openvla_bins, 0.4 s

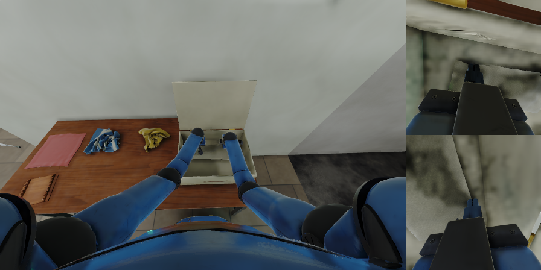R 155 60 998, -1 18 98, -4 -98 18, 1. L -31 81 984, -1 39 92, 100 -3 2, 2. Base. Camera 874, 0 -60 -80

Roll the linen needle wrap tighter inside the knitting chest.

128 128 128 128 128 128 1 128 128 128 128 128 128 2 128 128 128
